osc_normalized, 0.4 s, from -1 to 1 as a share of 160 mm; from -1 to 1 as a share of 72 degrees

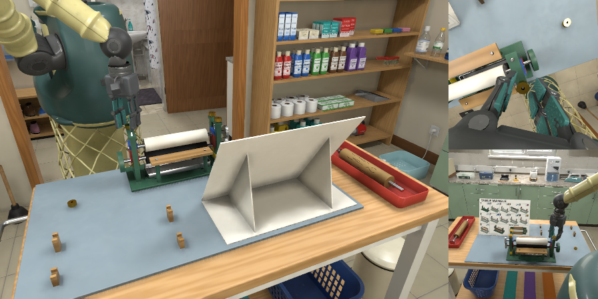R 590 -97 1068, -1 0 -100, -80 -59 0, 36. Base. Camera 1475 -445 1439, -68 57 -46, 64 77 0

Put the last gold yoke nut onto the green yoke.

[0.086, -0.394, 0.114, 0.001, -0.002, 0.094, 0.31, 0.000, 0.000, 0.000]
